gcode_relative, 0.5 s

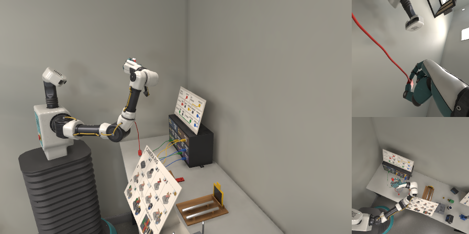R 402 -327 684, 57 76 30, -81 58 8, 8, tips 20 30 107, 19 61 108, 6 45 63, -10 43 56, -22 42 51. Base. Camera -190 -1493 824, 57 75 -33, 79 -61 -2

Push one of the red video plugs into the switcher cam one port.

G91 G1 X13.8 Y-0.2 Z-7.6 A-0.1 B1.1 C0.1 S0.0
